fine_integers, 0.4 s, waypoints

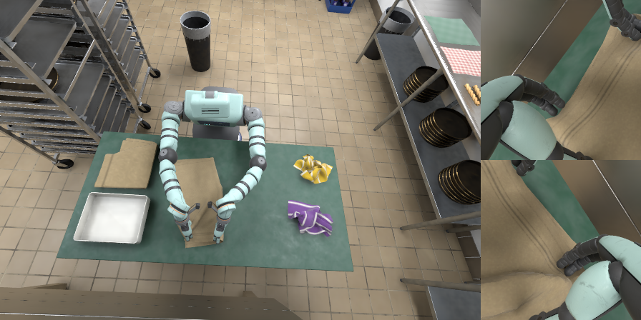R 788 -68 24, -20 -4 -98, 96 21 -20, 61, tips 13 3 105, 18 76 105, 3 77 105. L 801 78 34, -1 0 -100, -99 17 1, 62, tips 13 -2 105, 18 -76 105, 3 -77 106. Base. Camera 931 116 1147, -43 4 -90, -4 100 7
78830,-6801,2406,-18818,-23457,2384,6089,1266,304,10451,1770,7650,10548,305,7656,10540,80093,7768,3426,20242,-23969,-109,6195,1279,-204,10466,1773,-7644,10538,327,-7673,10553,0,0,0

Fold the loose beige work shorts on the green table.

78665,-6944,1847,-19194,-23744,1488,6353,1276,297,10451,1776,7797,10450,300,7847,10529,78381,7316,3200,20784,-23572,42,8060,1279,1096,10366,1782,-8964,10433,327,-8973,10553,11,-1,5
